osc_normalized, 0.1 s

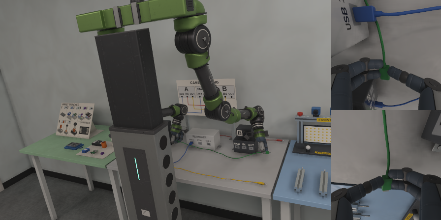R 431 -418 794, -1 -20 -98, 98 20 -5, 9, tips 0 -12 126, 12 13 129, -12 16 131. L 437 149 800, 17 14 -98, -98 10 -15, 8, tips 0 11 126, 12 -13 129, -12 -16 131. Base. Camera -1035 -763 1576, 80 53 -29, 51 -85 -15

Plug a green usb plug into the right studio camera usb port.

[-0.072, 0.027, 0.086, 0.019, -0.005, 0.095, 1.00, 0.000, 0.010, -0.010, 0.000, -0.010, -0.006, 0.000, -0.006, -0.006, 0.012, -0.105, 0.099, -0.037, -0.068, -0.042, 1.00, 0.000, 0.000, 0.000, 0.000, 0.000, 0.000, 0.000, 0.000, 0.000, 0.000, 0.000, 0.000]
